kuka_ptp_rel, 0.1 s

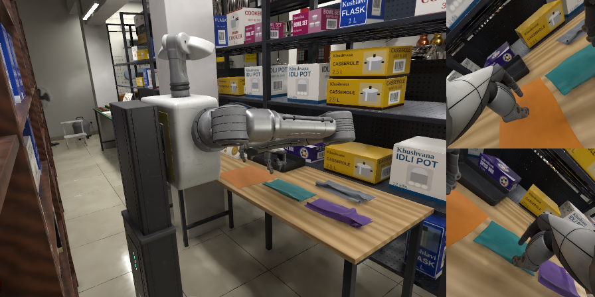R joints 79 30 -95 129 34 -96 120, 509 37 123, 5 0 -100, 100 0 5, 16, tips 15 28 134, 16 74 135, 7 47 80, -11 43 71. L joints 52 76 -82 143 19 -73 95, 511 246 123, 6 0 -100, -100 0 -6, 16, tips 15 -28 134, 16 -73 135, 7 -47 80, -11 -43 71. Torso joints 729. Base. Camera -339 -883 597, 51 82 -28, 84 -54 -6

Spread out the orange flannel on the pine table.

R: PTP_REL {A1 -0.01, A2 0.05, A3 -0.01, A4 0.08, A5 -0.03, A6 -0.02, A7 0.03}
R: GRIP(15.6)
L: PTP_REL {A1 0.02, A2 -0.03, A3 -0.01, A4 0.06, A5 -0.01, A6 -0.10, A7 0.02}
L: GRIP(15.5)
SET_base({forward -0.5, left 26.6, turn_left 0.04})
